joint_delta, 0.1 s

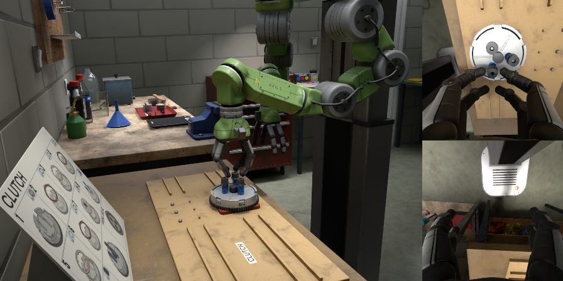R joints -48 -53 23 145 115 154 73, 149 -121 56, 0 0 -100, 0 100 0, 126, tips 18 -74 147, 18 74 147, -18 74 147, -18 -74 147. L joints -8 -38 89 61 59 -146 -122, 421 147 94, 0 0 -100, 99 -16 0, 24, tips 19 20 147, 18 -20 147, -18 -13 145, -18 13 144. Torso joints 730. Base. Camera 820 993 430, -36 -90 -26, -92 38 -4

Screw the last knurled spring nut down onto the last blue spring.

R500499500497508490508500 L502519503473488516770487t500494500i500507499m500500502r500500502 T501 B500500500
